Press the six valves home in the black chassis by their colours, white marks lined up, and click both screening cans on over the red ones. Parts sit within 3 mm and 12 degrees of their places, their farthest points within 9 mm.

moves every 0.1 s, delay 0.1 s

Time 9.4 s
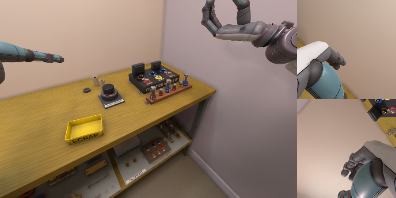C537 R558494380451418530438557555033t521531653i534585655m509585654e665570268 L418528341517534592598505481119t521513652i530370654m506370654e354578246 E486538

R496506508493500518500e493512508
R496506508492500518500e493511508
R497505507492501518500e493509509
R497505507492501518500e493507510
R497505506492500518500e493506510
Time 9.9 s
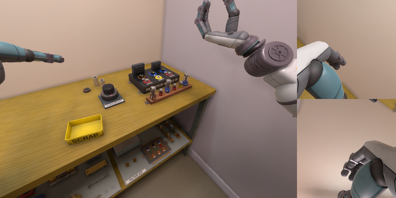C537 R557497385480412542423541549033t521531653i534585655m509585654e661576273 L418528341517534592598505481119t521513652i530370654m506370654e354578246 E486538

R498505506491500518500e493506510
R499505506491501518500e493505511
R499504505491501517500e492505512
R499504505490501517500
R499504506490501517500
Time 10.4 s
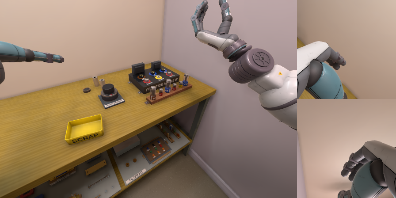C537 R558499388506417555414524545033t521531653i534585655m509585654e657579277 L418528341517534592598505481119t521513652i530370654m506370654e354578246 E486538

R499503505490501517500
R499504505489501517500
R499503505489501516500
R499503505489501516500
R499503505488501516500
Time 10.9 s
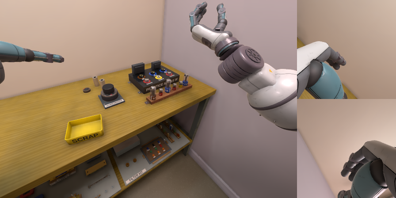C537 R559502392532437570410504544033t521531653i534585655m509585654e650583287 L418528341517534592598505481119t521513652i530370654m506370654e354578246 E486538

R498506506488501516500
R498508507487501515500
R497511507487501515500
R497512507487501515500
R496516507486501515500
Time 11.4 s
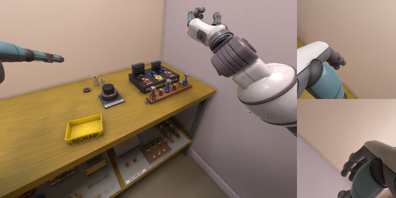C537 R558508396547465581412489547033t521531653i534585655m509585654e640587296 L418528341517534592598505481119t521513652i530370654m506370654e354578246 E486538

R496518507486501514500
R496519507486501514500
R496520508485501514500
R496520508485501514500
R496522508486501514500
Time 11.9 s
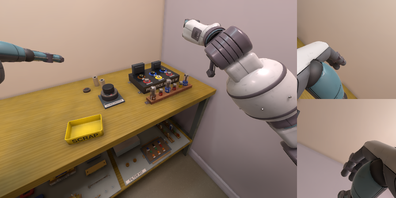C537 R557519400553497585416482551033t521531653i534585655m509585654e632591303 L418528341517534592598505481119t521513652i530370654m506370654e354578246 E486538

R496522508486501514500
R496522508485501514500
R496522508485501514500
R496522507486502514500
R497522507486502514500
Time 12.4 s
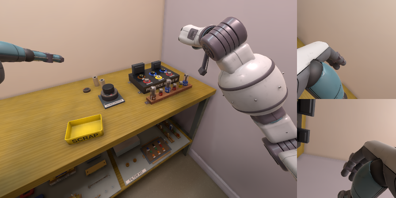C537 R554533404550535579424475560033t521531653i534585655m509585654e620596309 L418528341517534592598505481119t521513652i530370654m506370654e354578246 E486538

R497522507486502514500
R497523508485501513500
R497522508485501513500
R497523508486502514500
R497523508486502514500
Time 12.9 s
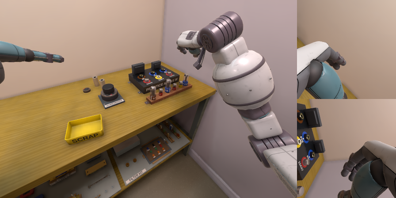C537 R552545407541563566431474567033t521531653i534585655m509585654e612599312 L418528341517534592598505481119t521513652i530370654m506370654e354578246 E486538

R497523507486502514500
R498522507486502514500
R498523507486502513500
R498523506485502513500
R497522505486501513500
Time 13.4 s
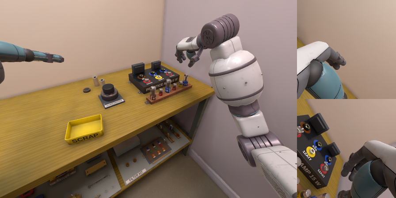C537 R550558410525585546439477576033t521531653i534585655m509585654e604603314 L418528341517534592598505481119t521513652i530370654m506370654e353578246 E486538

R497517504489501511500
R498512503492501507500
R499506501
R500502500499500501500
hold
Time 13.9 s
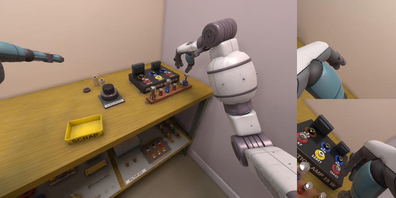C537 R549566410513594532444481580033t521531653i534585655m509585654e599605315 L418528341517534592598505481119t521513652i530370654m506370654e354578246 E486538

hold
R500509500
R500519500
R501531499
R501537499
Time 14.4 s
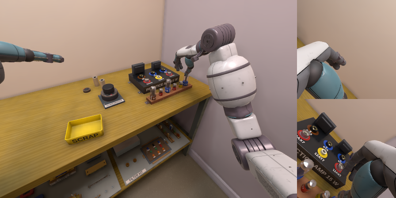C537 R549571410513594532444481580033t521531653i534585655m509585654e599607313 L418528341517534592598505481119t521513652i530370654m506370654e354578246 E486538

R501538499
R500533499t500502500i500498500m500498500
R500525499t500505500i500494500m500495500
R500517500500500499500
R500508500t500504500i500494500m500495500
